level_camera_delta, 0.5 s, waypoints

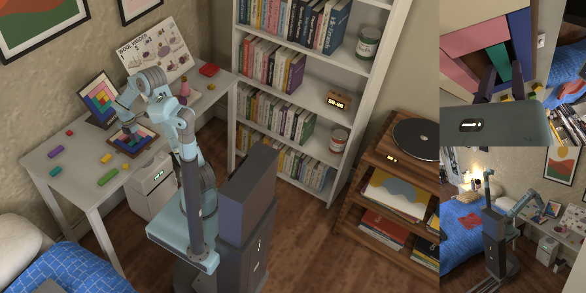R -404 1356 1302, 20 97 -16, 78 -25 -57, 29. Base. Camera 1393, -1 73 68, 100 1 0

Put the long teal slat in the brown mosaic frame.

R509500493
